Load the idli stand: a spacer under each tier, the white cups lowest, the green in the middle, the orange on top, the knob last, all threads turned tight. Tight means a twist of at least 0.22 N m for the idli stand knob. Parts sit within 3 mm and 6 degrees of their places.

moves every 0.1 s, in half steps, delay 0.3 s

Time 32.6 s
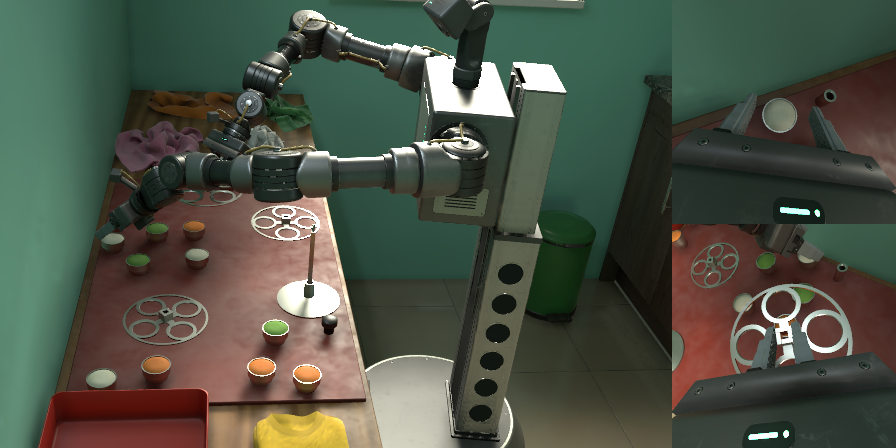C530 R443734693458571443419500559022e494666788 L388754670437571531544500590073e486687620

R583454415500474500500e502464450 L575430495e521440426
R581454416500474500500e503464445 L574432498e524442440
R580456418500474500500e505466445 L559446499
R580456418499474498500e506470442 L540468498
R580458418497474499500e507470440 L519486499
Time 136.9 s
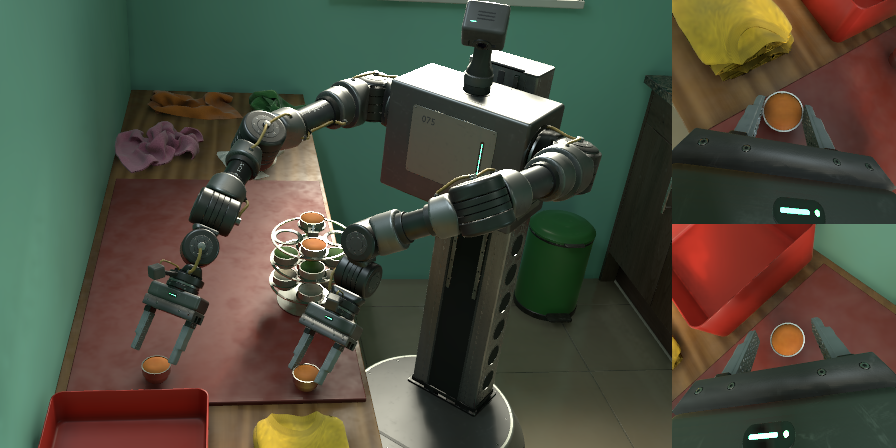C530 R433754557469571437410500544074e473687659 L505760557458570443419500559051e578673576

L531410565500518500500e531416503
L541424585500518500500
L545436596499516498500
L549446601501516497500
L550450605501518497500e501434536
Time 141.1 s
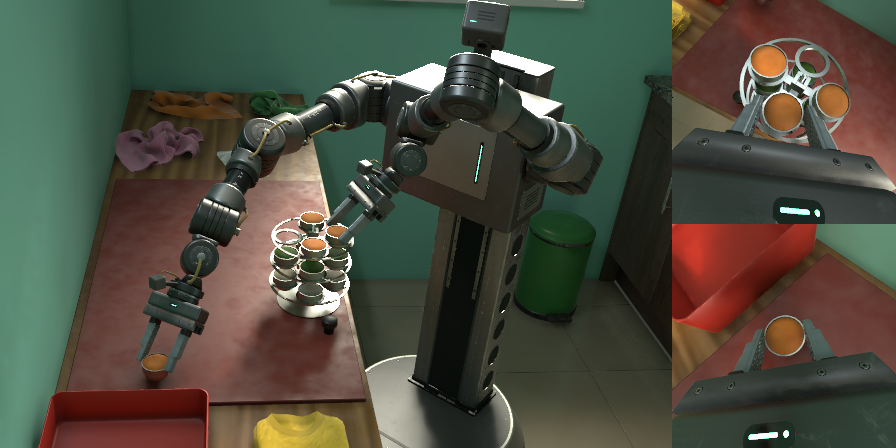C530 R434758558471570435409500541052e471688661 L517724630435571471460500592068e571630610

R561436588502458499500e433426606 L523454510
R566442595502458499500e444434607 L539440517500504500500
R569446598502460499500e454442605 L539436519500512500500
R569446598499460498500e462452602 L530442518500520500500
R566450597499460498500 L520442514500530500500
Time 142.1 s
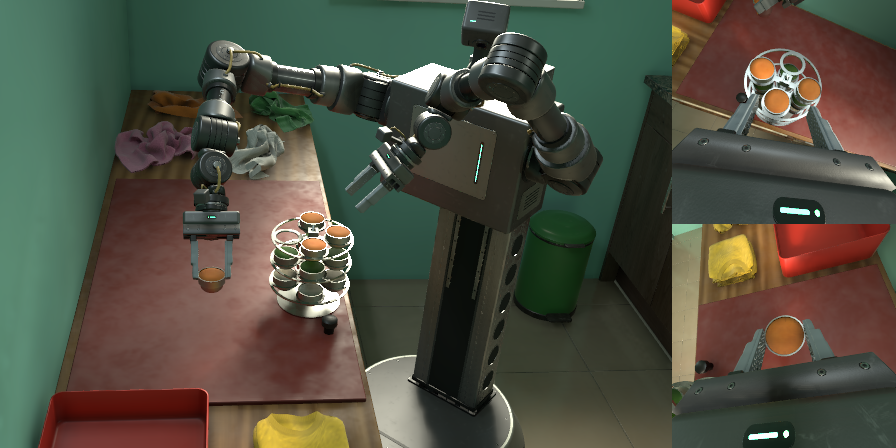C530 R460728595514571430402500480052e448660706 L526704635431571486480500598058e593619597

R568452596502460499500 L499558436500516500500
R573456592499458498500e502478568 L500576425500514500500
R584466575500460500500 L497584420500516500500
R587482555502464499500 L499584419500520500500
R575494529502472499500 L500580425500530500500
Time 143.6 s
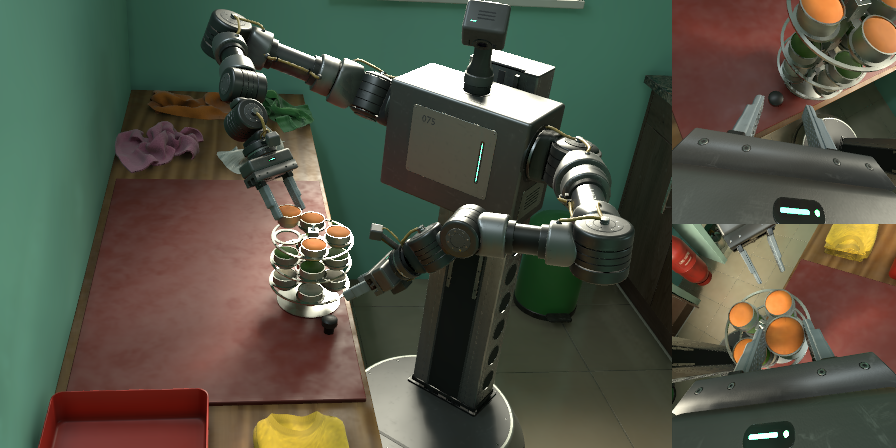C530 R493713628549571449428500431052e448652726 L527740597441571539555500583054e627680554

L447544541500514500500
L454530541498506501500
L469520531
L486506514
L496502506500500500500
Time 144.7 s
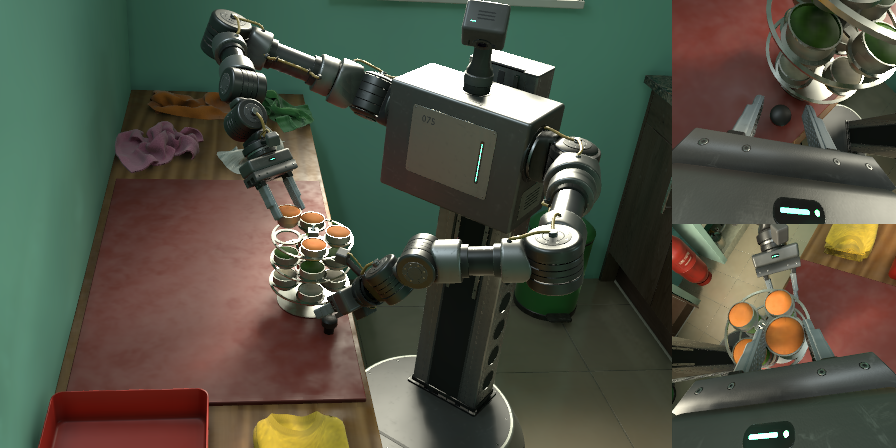C530 R493713628549571449428500431052e448652726 L515754604451571551572500569054e610687558

R500538500 L500542500
R500536500 L500538500
R501528502 L500528500500500500470
R501522502 L501514502
R500518500
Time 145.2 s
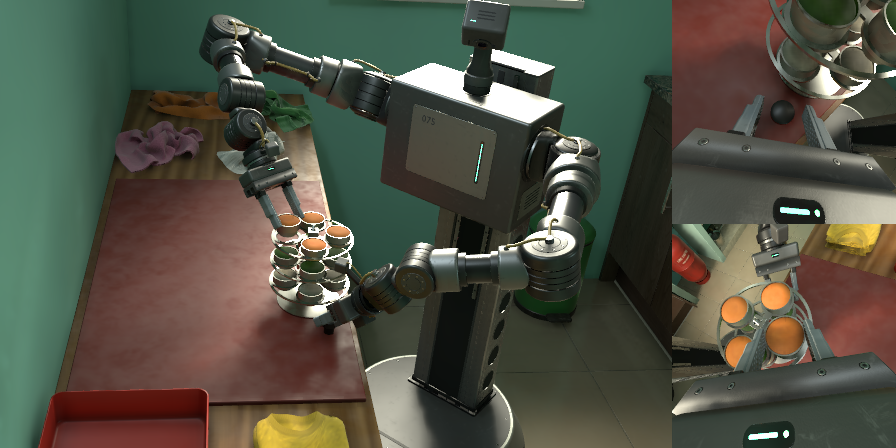C530 R493720628549571449428500431052e447656725 L515761603451571551572500569054e609692558

R500512500
L500500500
hold
hold
hold
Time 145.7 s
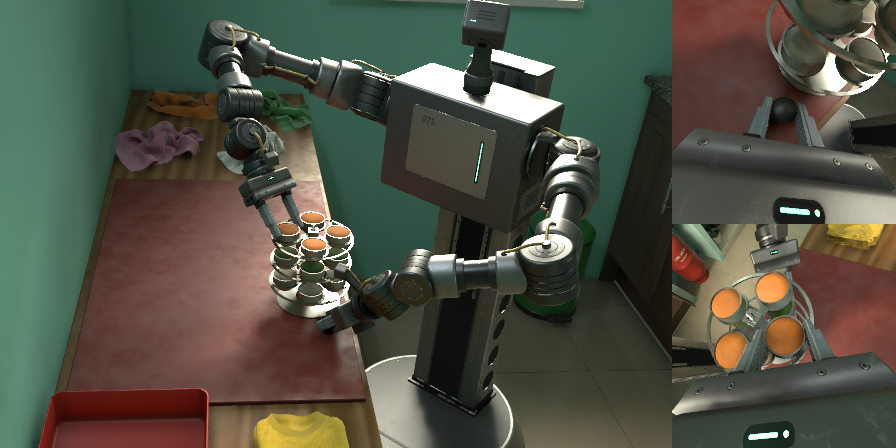C530 R493724628549571449428500431052e446658724 L515763604451571551572500569032e609693559

hold
R500500500500500500516
hold
hold
hold
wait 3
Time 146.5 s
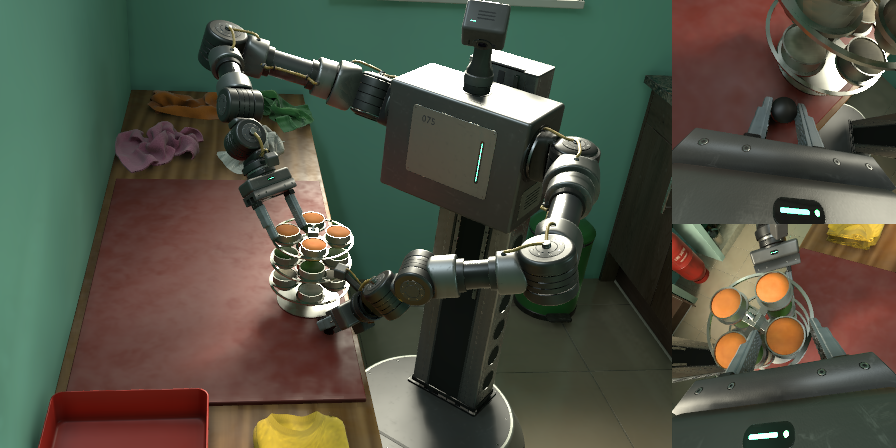C530 R493724628549571449428500431068e446658724 L515763604451571551572500569032e609693559

hold
R502492499
R502482499e505484502
R502466499503504501500
R503456501506508504500
R506456500509514507500
R508472499513520512500
R510486498518526514500
R513492499521528516500
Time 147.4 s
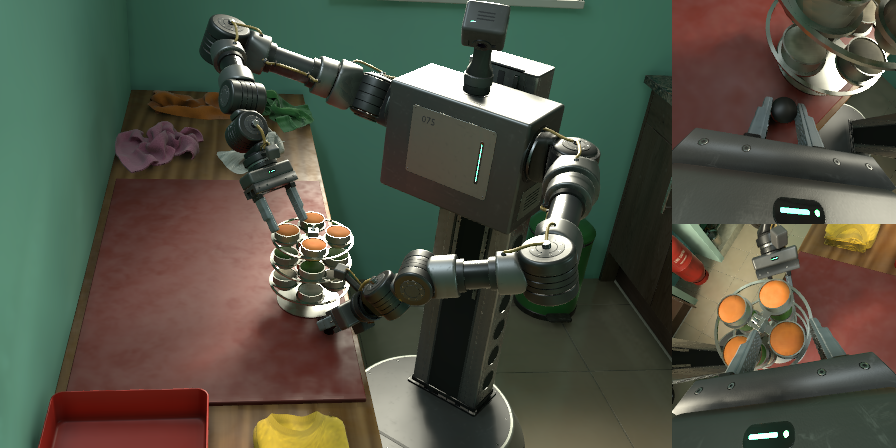C530 R493718628546573449425500433068e448652725 L515763604451571551572500569032e609693558

R513494499523530515500
R513494501525530514500
R513492501526532514487e546434442
R513492501526530512500e551434442
R514492503526530512500e555440441
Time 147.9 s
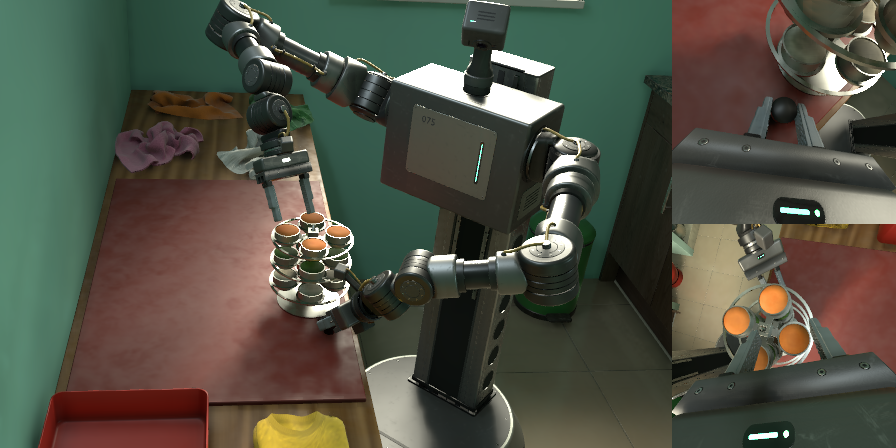C530 R496714628526585454412500452068e455639715 L515763604451571551572500569032e609693558

R515492505527530509500e553450443
R517492504528532506500e555458443
R517492504527532505500
R519492504527530505500
R519490504527530505500
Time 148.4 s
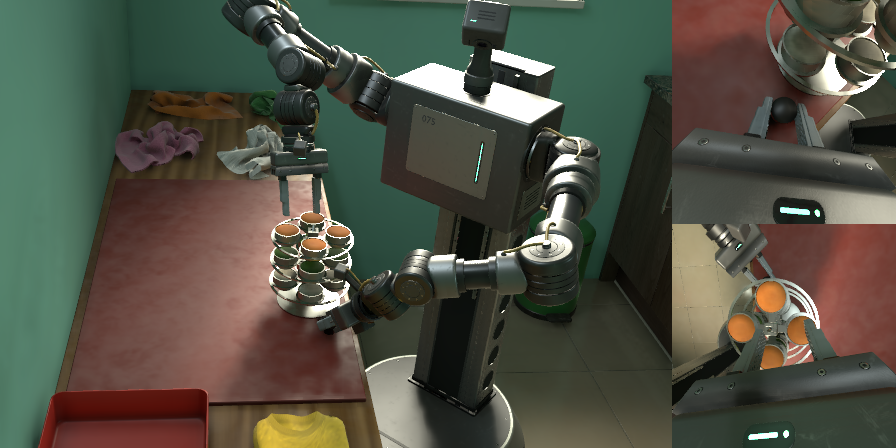C530 R499712629508595469403500476055e467626702 L515763604451571551572500569032e609693559

R517490504529530502500
R517492504526528501500
R514494503521522499500
R510496505515514499500
R505496502508508499500
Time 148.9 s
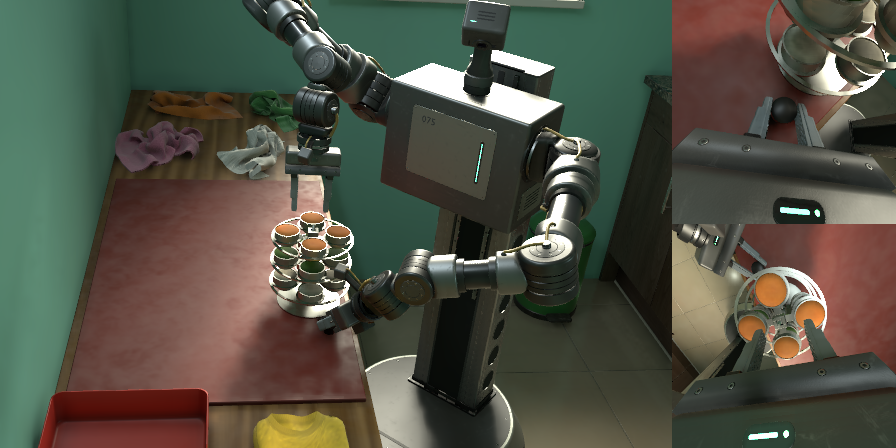C530 R503710630500600491400500501055e479620690 L515763604451571551572500569032e609693559

hold
hold
hold
R490500508 L500488500500498500500
R479502517 L500472500500494500500
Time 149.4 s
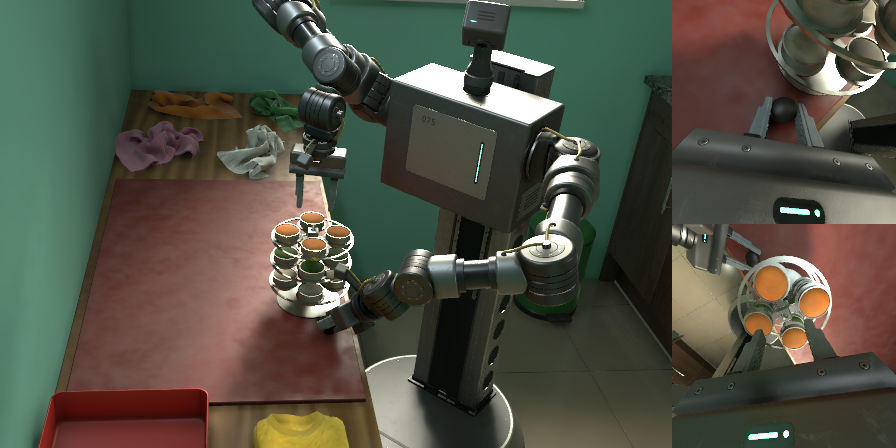C530 R505709630500600500401500511055e482620686 L515763604451571551572500569032e609693558

R458500535 L508444503500490500500e522464492
R437500549 L519422510500486500500e531452486
R421498562 L538410520500482500500e549448483
R415500569e457502578 L554408529500478500500e560448484
R418502567e463504576 L567414535500478500500e565450486
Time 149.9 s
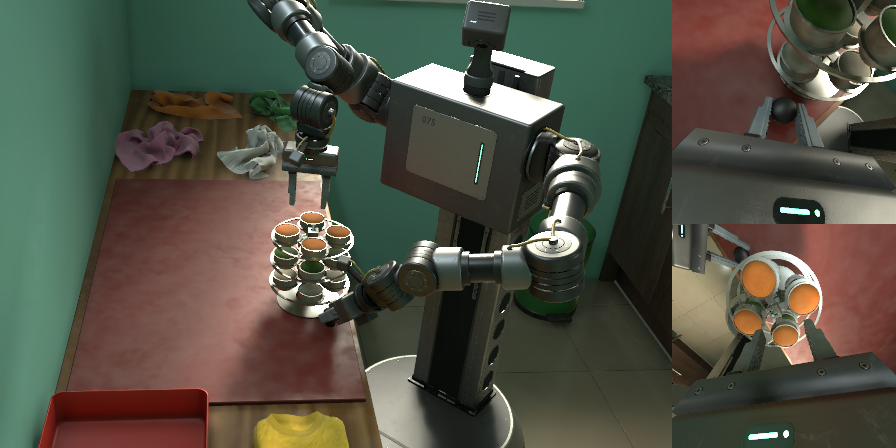C530 R498710636500600500401500511055e477620693 L517754604448571548568500574032e612688557

R425500561 L574416538500478500500e564446489
R446500544 L578422541500480500500e556444496
R465500526e482514530 L575422540500480500500e549436501
R483500513e488514513 L567424541502478499500e534426506
L548424542502478499500
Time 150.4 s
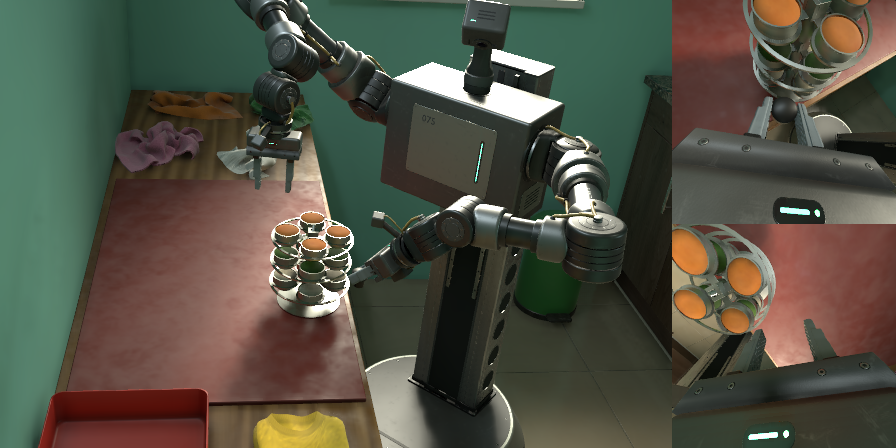C530 R481710650500600500401501511055e469621708 L531735611441571538554500584032e624678554

L510432543500476500500
L468446544500476500500
L426460541499476498500
L400472536499478498500
L385482529500478500500e377454559
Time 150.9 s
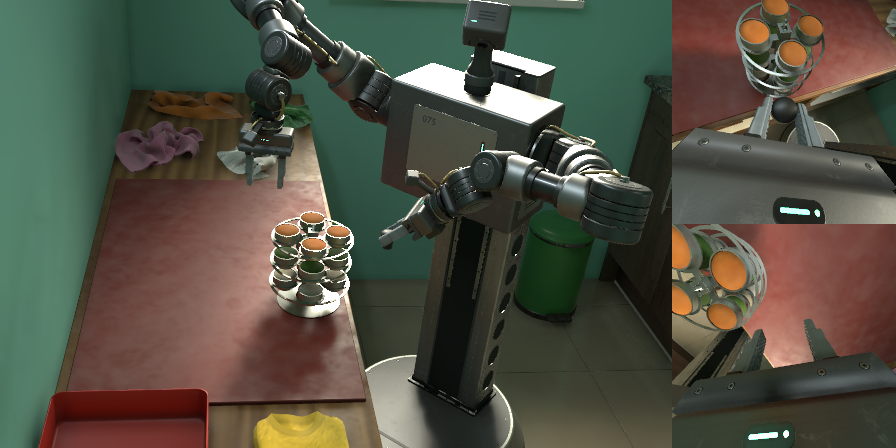C530 R478709652500600500401500511055e466623712 L540716622433570525536500593032e625656558

L385488524501478502500
L391494518501478502500
L402498513501482502500
L426500507498486501500
L452502503498492501500
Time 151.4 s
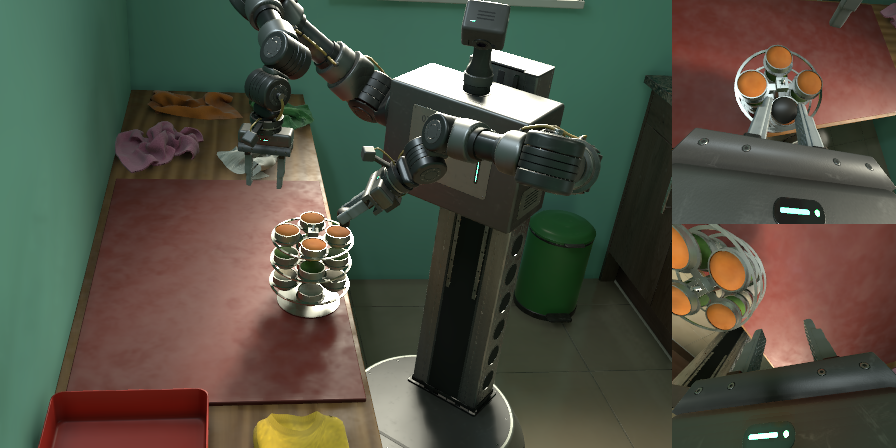C530 R477710652500600500401500511055e466623712 L515712629431571513518500598032e598646572

L478500500
L494500500501498502500
hold
hold
hold
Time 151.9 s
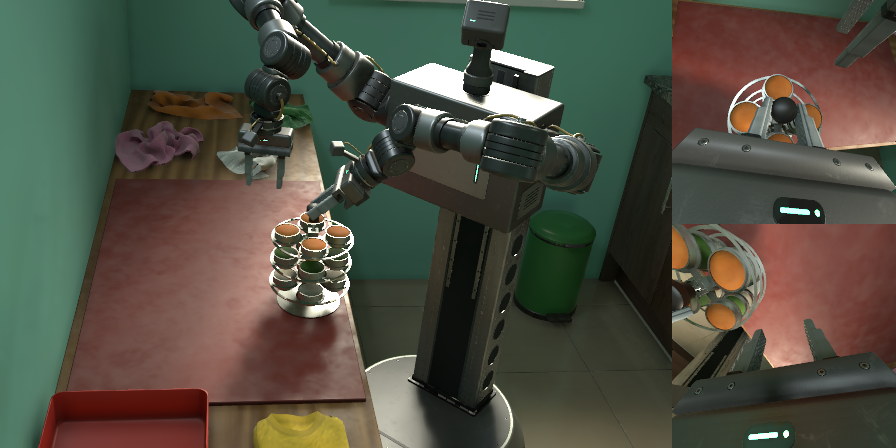C530 R477710652500600500401500511055e466623712 L503712630430571508511500599032e588646578

L499512498
L501522497499500498500
L501528497
L500524500
hold
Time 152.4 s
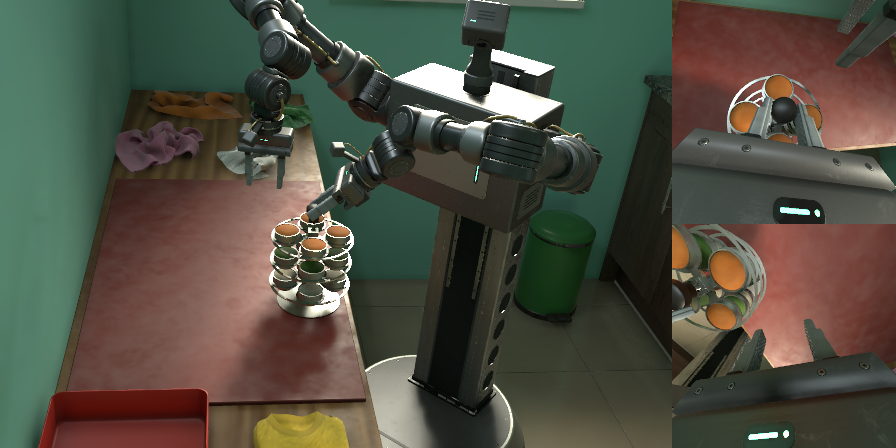C530 R477710652500600500401500511055e466623712 L503713630429570508511500599032e588647578

L500506500
L500502500500500500500
hold
hold
L500502500500500500516
hold
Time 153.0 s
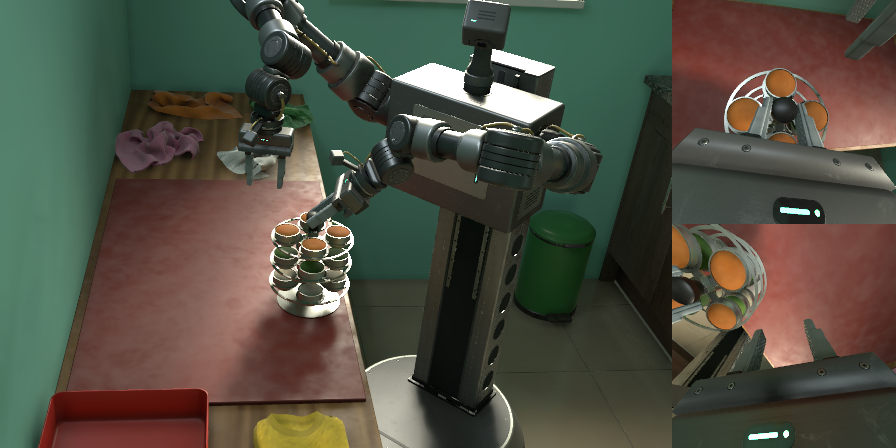C530 R478710652500600500401500511055e466623712 L503717630430571508511500599032e587650577

hold
hold
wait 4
R505500496 L502492499
R515500490 L506480500
R531500475 L528472496e528470496
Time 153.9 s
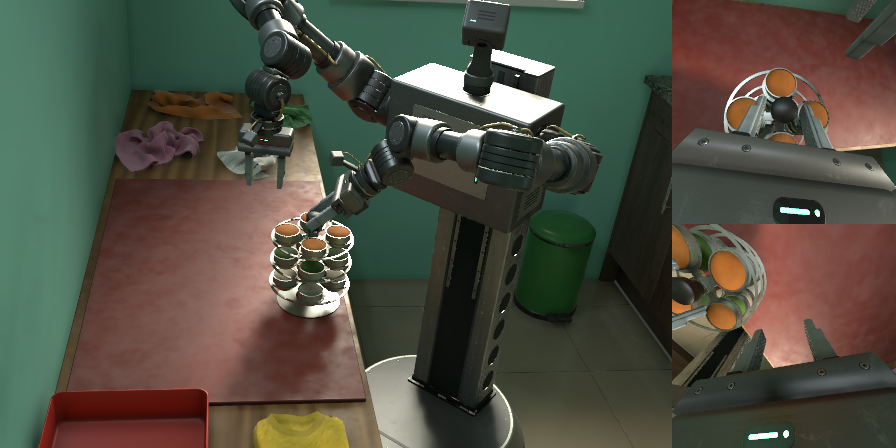C530 R477710652500600500401500511055e466623712 L503717630430571508511500599048e587650577

R553500459 L560472490e550464485
R572498443 L587482469e573476466
R586498433 L594500443e593502446
R589500430 L587516420
R582502435 L576528412
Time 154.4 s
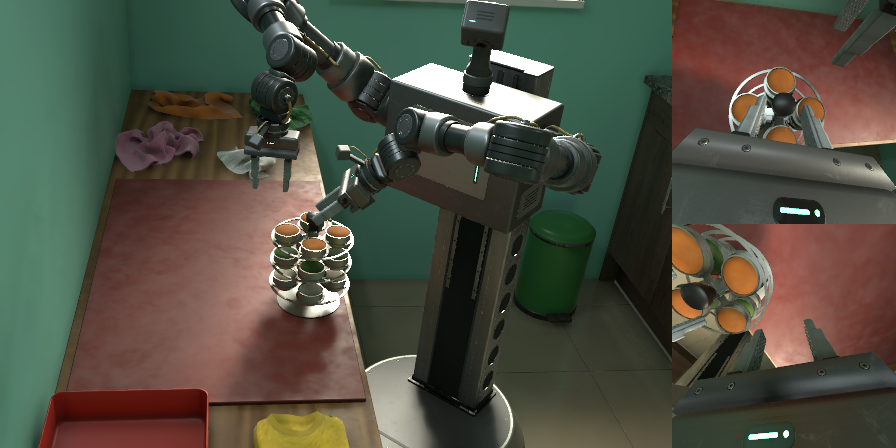C530 R484710647500600500401500511055e470622704 L510712629430571508511500599048e595644574

R566500447 L558524422
R545498466 L542518446
R523500483 L524510472
R509500495 L509504490
hold
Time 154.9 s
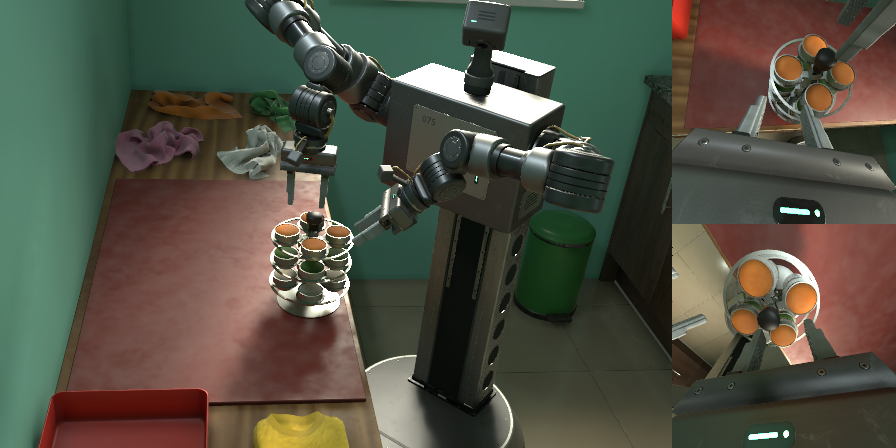C530 R503710631500600500401500511055e480621687 L529716611430571508511500599048e619653560

L497500499
hold
hold
R501508502
R501518502
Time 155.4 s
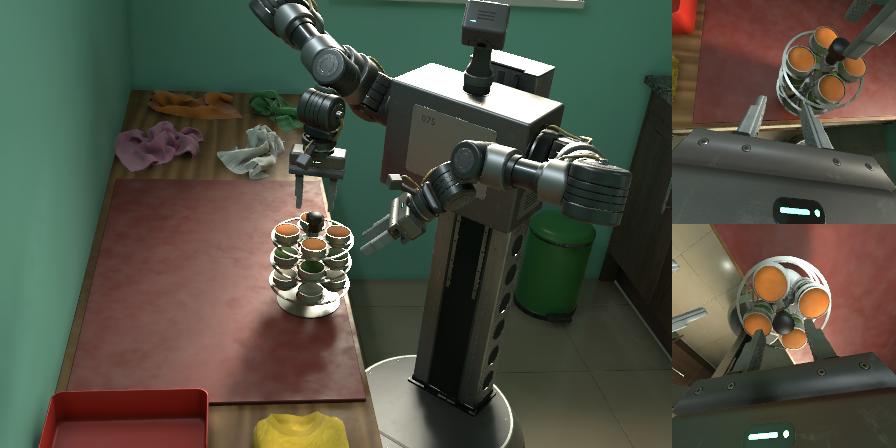C530 R505710630500600500401500511055e480621686 L531717609430571508511500599048e621655559

R500532500
R500540500
R500538500e495516487
R500528500500494500500
R500514500500460500500
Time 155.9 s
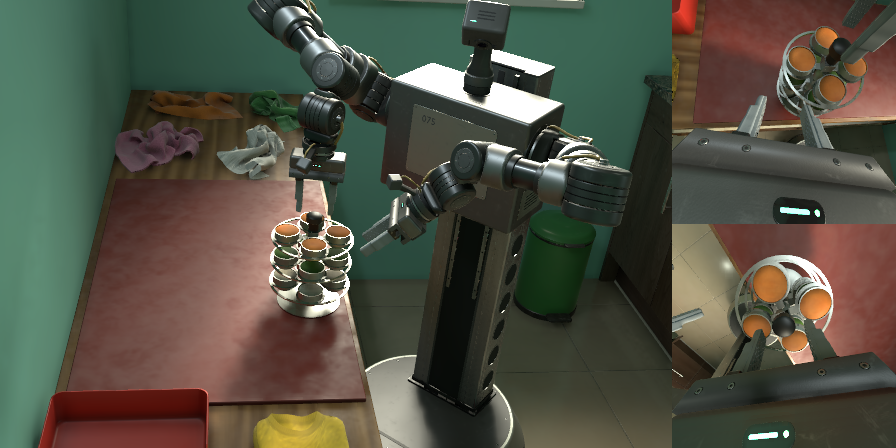C530 R505714630500600500401500511055e479624684 L531717609430571508511500599048e621655559

R501504502500422500500
R501500502500398500500
R500498500500392500500e514484503
R500500500500390500500
R500498500500388500500
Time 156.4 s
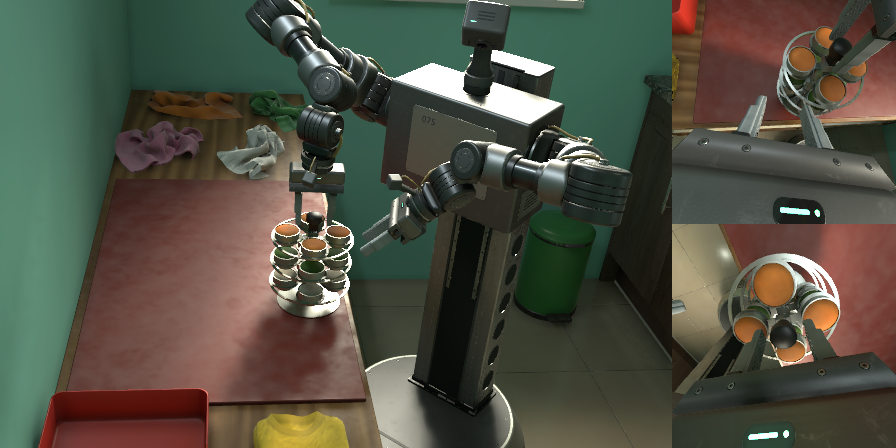C530 R505719630500600500402500478055e479625683 L531717608430571508511500599048e621655560

R500500500500390500500
R500500500500390500500
R500500500500390500500e514484503
R500500500500390500500
R500498500500390500500
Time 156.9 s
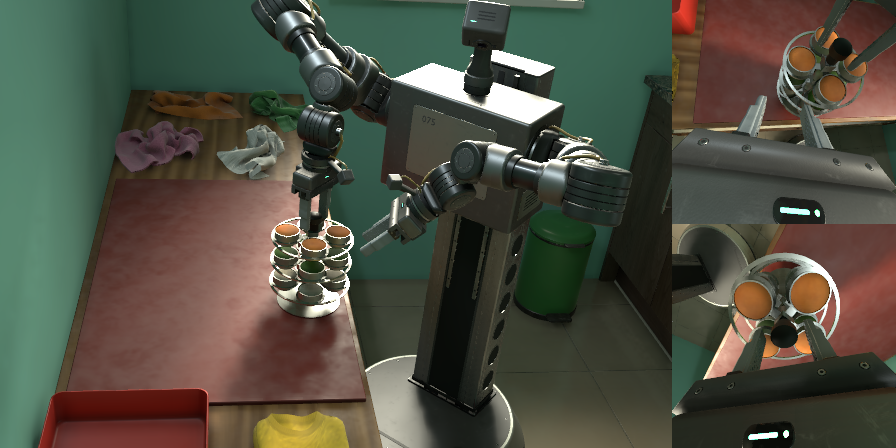C530 R505719630500600500450500414055e482622683 L531717608430571508511500599048e621655560

R500500500500396500500
R500498500500430500500
hold
hold
R500500500500500500497
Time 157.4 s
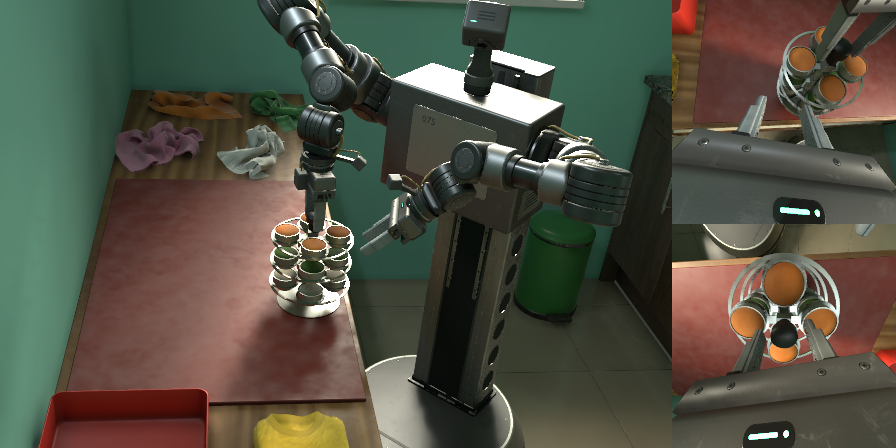C530 R505719630500600500544500410055e485619684 L531717608430571508511500599048e621655559

R500500500500500500496
R500500500500500500497
hold
R501500502500500500497
hold
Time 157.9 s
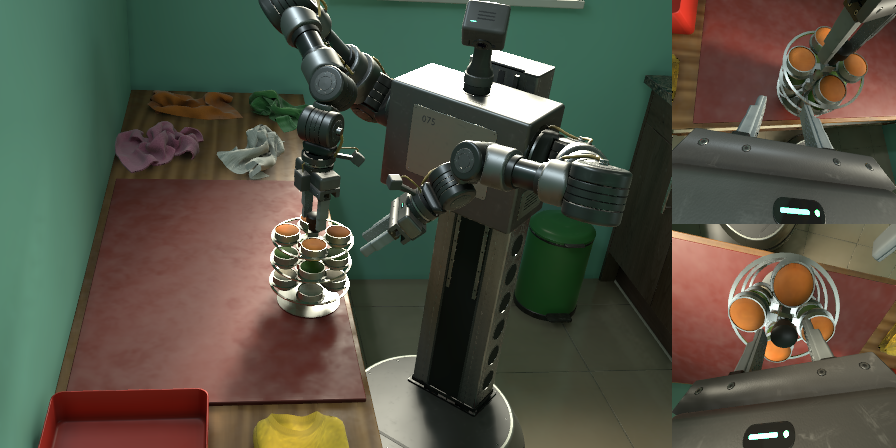C530 R505718630500600500550500413048e485619684 L531717608430571508511500599048e621655559

R500500500500500500497
hold
R500500500500500500497
hold
R500500500500500500497
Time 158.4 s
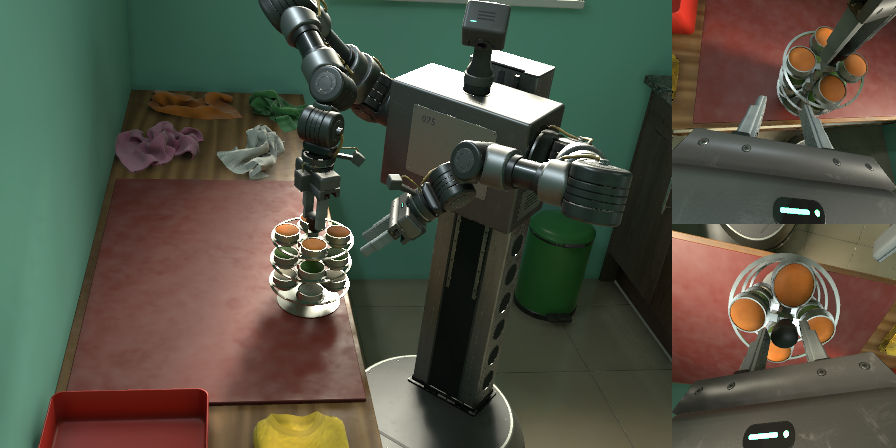C530 R505719630500600500550500413042e485619684 L531717608430571508511500599048e621655559

R500500500
R500500500500500500497
hold
R500500500500500500497
hold
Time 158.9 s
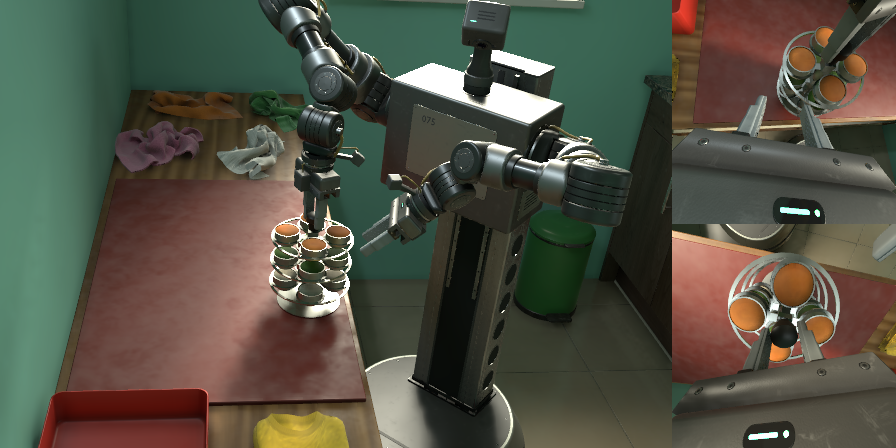C530 R505719630500600500550500413033e485619684 L531717608430571508511500599048e621655559

R501500502500506500500
R501500502500528500500e501498502
R501500502500556500500
R501500502500588500500
R500500500500610500500
R500500500500622500500e485512499
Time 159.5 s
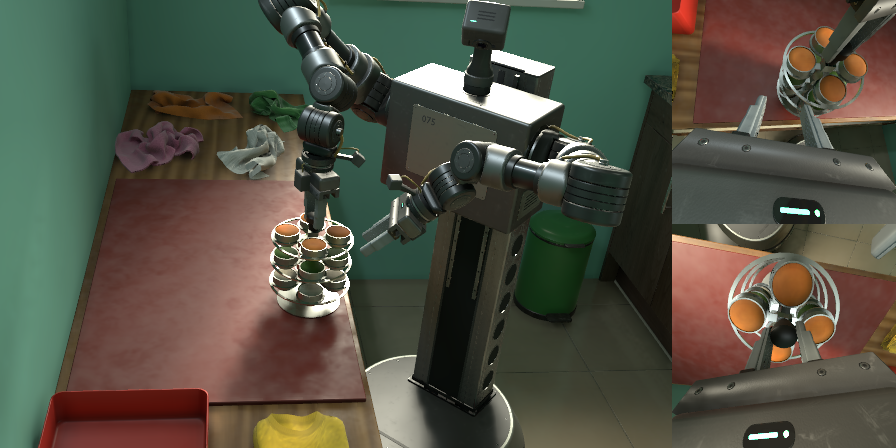C530 R505719630500600500540500408032e485619684 L531717608430571508511500599048e621655559

R500500500500624500500
R500500500498624501500
R500500500498626501500e487514499
R500500500500626500500
R500500500500626500500
